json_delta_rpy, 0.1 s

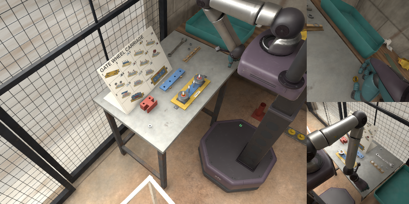R 292 -174 810, 0 0 -100, 34 -94 0, 16, tips 17 26 106, 17 69 108, 6 44 74, -10 40 66, -21 40 60. Base. Camera -75 898 1883, 42 -42 -81, -76 -65 -6

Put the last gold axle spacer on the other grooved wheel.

{"arm": {"position": {"x": -0.2, "y": -0.1, "z": -3.3}, "grip": 0.12, "thumb": {"thumb_x": 1.1, "thumb_y": 5.0, "thumb_z": 0.0}, "index": {"index_x": 1.0, "index_y": -5.1, "index_z": 0.0}}}
